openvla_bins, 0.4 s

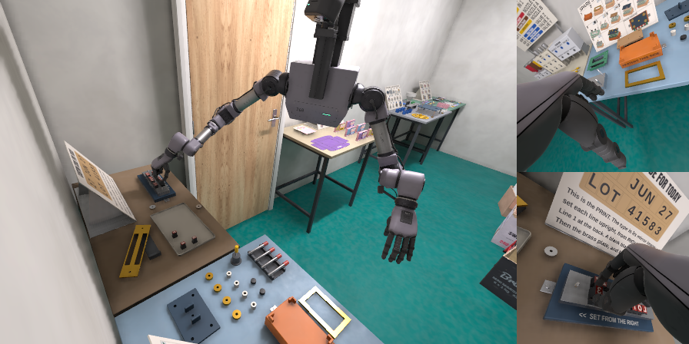R -496 37 1258, -8 86 50, -92 13 -37, 4, tips 14 33 124, 21 58 126, 5 45 62, -12 42 56, -28 40 50. L 434 245 829, -8 86 51, 38 -45 81, 96, tips 15 12 123, 26 -105 124, 5 -106 125, -16 -106 122, -40 -102 103. Base. Camera 795, 8 -86 -51

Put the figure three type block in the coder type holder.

127 131 131 128 128 128 0 128 128 128 128 128 128 128 128 128 128 128 128 128 128 128 128 128 128 128 128 128 255 128 128 128 128 128 128 128 128 128 128 128 128 128 128 128 128 128 128
